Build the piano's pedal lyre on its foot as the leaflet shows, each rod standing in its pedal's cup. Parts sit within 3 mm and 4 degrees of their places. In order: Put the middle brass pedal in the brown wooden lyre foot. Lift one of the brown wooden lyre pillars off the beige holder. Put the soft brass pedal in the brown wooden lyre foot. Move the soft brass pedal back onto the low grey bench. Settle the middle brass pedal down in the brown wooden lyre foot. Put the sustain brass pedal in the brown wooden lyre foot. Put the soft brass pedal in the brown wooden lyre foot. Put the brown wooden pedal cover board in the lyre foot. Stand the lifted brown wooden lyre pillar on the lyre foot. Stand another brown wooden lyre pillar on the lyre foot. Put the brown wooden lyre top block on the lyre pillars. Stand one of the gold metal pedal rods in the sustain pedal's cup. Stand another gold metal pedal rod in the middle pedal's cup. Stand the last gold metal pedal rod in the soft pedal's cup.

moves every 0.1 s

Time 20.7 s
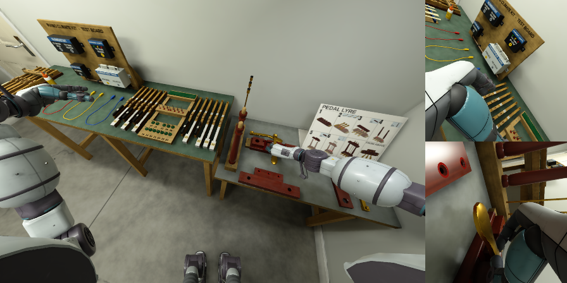C553 R593682377515568572404493526003t525539633i527570636m509556578e657584250 L372583375571542556568477430119t521513652i530370654m506370654e383639253

R499509500
R499508500499500500500
R499506499498500500500
R499504500497500500500
R500504499497500501500
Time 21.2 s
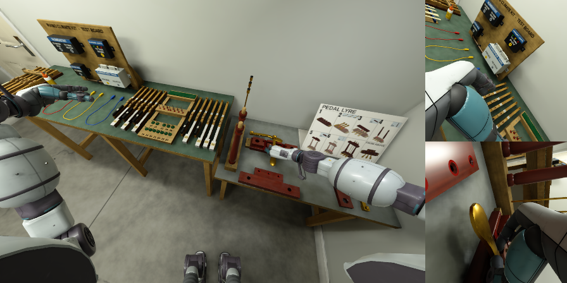C553 R593686377515569571404494527003t524539633i527570636m509556578e655585252 L372583375571542556568477430119t521513652i530370654m506370654e383639253

R500504499497500501500
R500503499
R500501499
hold
hold
Lm500501500
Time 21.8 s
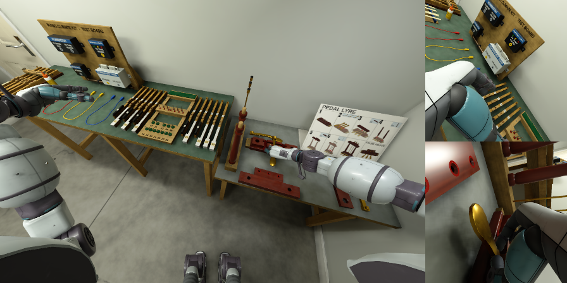C553 R593687378515571569404494527003t524539633i527570636m509556578e656584254 L372584375571542556568477430119t521513652i530370654m506370654e383639253

Li497500500m500518500
Li494500500m500549485
Li493500499m502567457
Li494500499m503554442
Lm503526455
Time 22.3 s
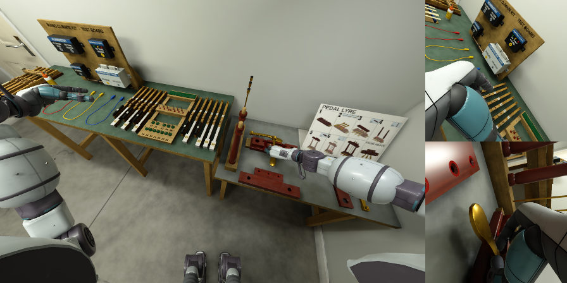C553 R593687378515571569404494527003t524539633i527570636m509556578e656584254 L372584375571542556568477430088t521514652i523371653m507439615e383639253

Li499500500
Lm500502494
Lm500501498
hold
R500502500t501509496i502490494 L503500500t500498501i500509502
R500501500t500502499i500497499 L512503500500501500500t500494502i500512502
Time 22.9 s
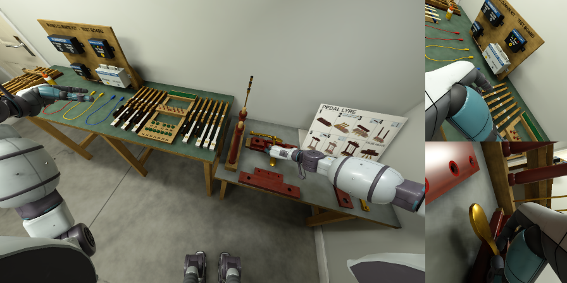C553 R593687378515571569404494527003t524539633i527570636m509556578e656584254 L372583375571542556568477430084t521514652i522373653m509446593e383640253

Rt500499500i500501500 L523506501500502501500t500491501i500514501
R501500499 L535509502501504502500t500489501i500512500
R502499499t500499500i500501500 L545512502501506502500t500490500i500511500
R502498500t500499500i500501500 L551514501501507502500t500490500i500510500
Rt501496500i500503499 L553514501501508503500t500489500i500511500
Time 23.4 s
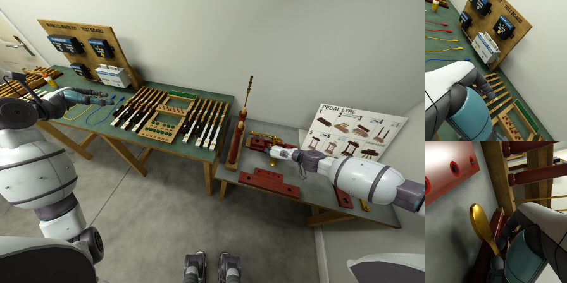C553 R593687377515571569404494527007t524537633i527572637m509556578e656584253 L391589375574544551563480425058t522499654i522393655m509446593e390644250

R501496500t501494501i499510499m500499505 L554514501501510504500t500489500i500511500
R500495500t500493500i498514498m500498509 L554514501501511504500t500490500i500511500e518508498
R500492500t500496500i499509499m500499510 L554515502501511503500t500490500i500505500e518508500
R500490500500498500500t500499500m500500509 L554514502502511504500t500490500i500504500
R501489499501495498500t500502500i500499500 L554515502502512504500t500490500
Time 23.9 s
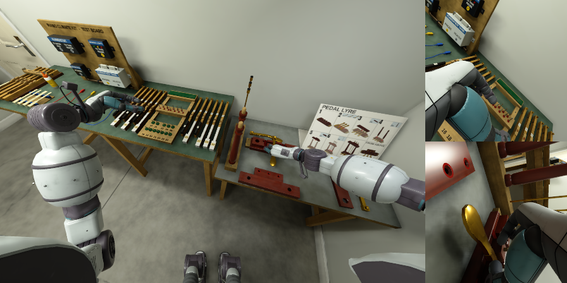C553 R593685377514571569404494527019t524530633i525585635m509554588e657581254 L417596375579548539551485415038t522484654i522406655m509446593e399648249

R501487501503491496500t500503500m500500504 L554513502502512504500t500499499i500506499m500500499
R501488501503487494500 L554514503501512504500t500501500i499500500m500499500
R502489502504485493500 L554514503502513505500t500499500i500500501
R503489503505483492500 L554514504502513505500t500496500i500502500e512502510
R503491502504483492500 L554514503502513505500t500488498i501511498m500500497e514502513
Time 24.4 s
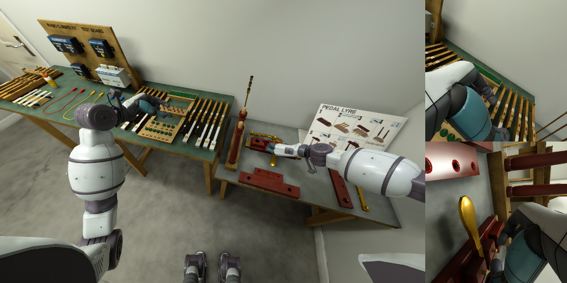C553 R594678378505565576400504503016t524533633i526584635m509554593e659574256 L448604376581555521530492405031t522478653i522408655m509445593e404649252

R503490504505483492500 L554513503502513504500t500498500i500500499m500501500
R503492504505483493500 L554514504501513504500
R502493504505483493500 L554513504501512505500i499494501m500500502
R503493505505483493500 L555513504502511505500
R503495505505483492500 L555514504502511504500
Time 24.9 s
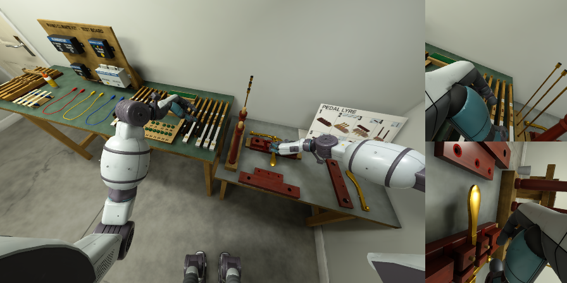C553 R594673380491558581404517477016t524533633i526584635m509554593e659571259 L474611377579561506511496401028t521476653i522408654m509446593e411649261

R503494505505484492500 L555515503501511504500
R503494506505484492500 L554513503502510504500e523500517
R502495505505483493500 L553513502502509503500
R502495506505483493500 L550512500501507503500e509496516
R502496506505484493500 L543510499501505502500e498494516
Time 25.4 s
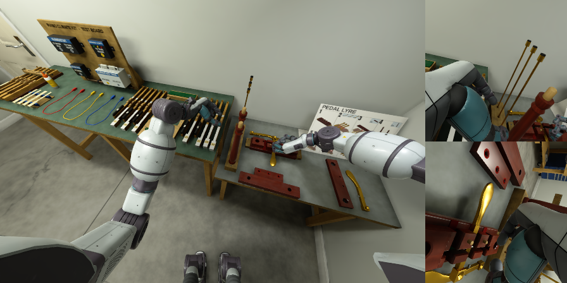C553 R595670383472553580421534449016t524533633i526584635m509554593e657570263 L505619378574567493492499400029t521476653i522408655m509446593e420648270

R503495507505484492500 L530507499501503501500
R502496506505483492500 L519505499500502500500
R502495507506483492500 L509501499
R502497507506484493500 L503501500
R502498506506484493500 L500501500
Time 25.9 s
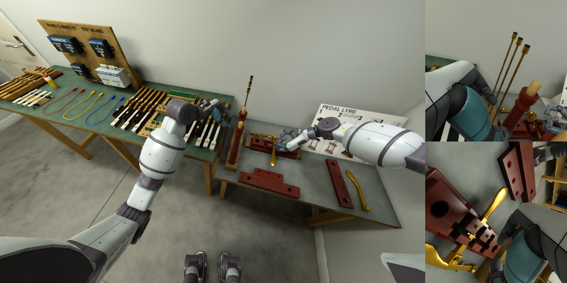C553 R595667386457550575442549434016t524533633i526584635m509554593e655570269 L515621377573568491488499401029t521476653i522408655m509446593e421648273

R502497507506484492500e495496514
R502497507506484492500
R502497507506484492500
R502499506505484493500
R501498508506483493500
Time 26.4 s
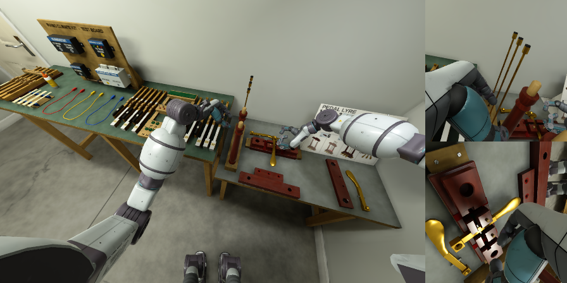C553 R596666389441549564474563427016t524533633i526584635m509554593e653569276 L515621377573568491488499401029t521476653i522408655m509446593e422648273

R502498508506483492500
R501499507506484492500
R501499507506484492500
R501499507505486493500
R501499504503492496500
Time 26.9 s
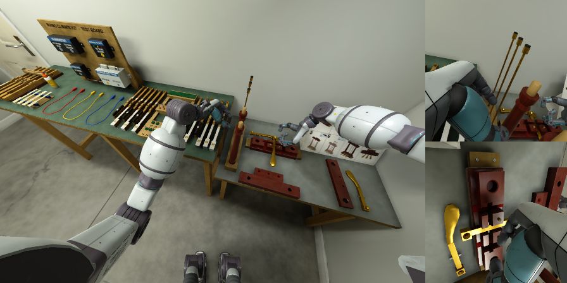C553 R596665392431552550504572431016t524533633i526584635m509554593e649569282 L515621377573568491488499401029t521476653i522408655m509446593e422648273

hold
R500500500
hold
R500500501501498499500
R500500504503492496500
